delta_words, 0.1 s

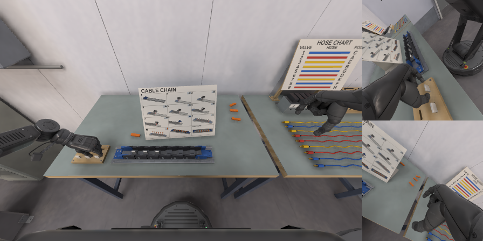R 403 288 259, 0 100 0, 0 0 100, 50, tips 15 3 124, 15 91 125, 7 44 74, -10 40 66, -22 39 59. L -436 581 285, 0 100 1, -100 0 -3, 20, tips 15 -22 124, 16 -71 125, 6 -43 74, -10 -40 66, -21 -39 60. Base. Head 0 48. Camera 625, 0 74 67, 100 0 0

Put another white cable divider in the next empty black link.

R right 0t500500500i500501500m500500500r500499499l500500500 L down 6 tipaway 0 open 1t500500500i500500500m500500501r500500500l500499499 E500500
